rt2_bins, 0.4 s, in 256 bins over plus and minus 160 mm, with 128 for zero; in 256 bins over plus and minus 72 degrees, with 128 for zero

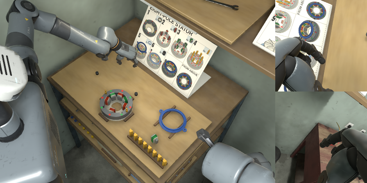R 555 -243 494, 0 0 -100, 100 0 0, 71, tips 17 -13 122, 29 105 124, 6 44 75, -13 40 67. L 478 517 108, 0 21 -98, -94 34 8, 36, tips 17 -11 124, 27 -82 125, 6 -44 75, -13 -40 66. Base. Camera 241 -393 1200, 17 55 -82, 95 -31 -1

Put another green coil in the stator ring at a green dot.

0 129 128 128 128 128 128 67 128 128 128 128 128 128 128 128 128 128 128 128 158 46 133 121 130 108 160 128 128 128 128 128 128 128 128 128 128 128 128 128 128 128
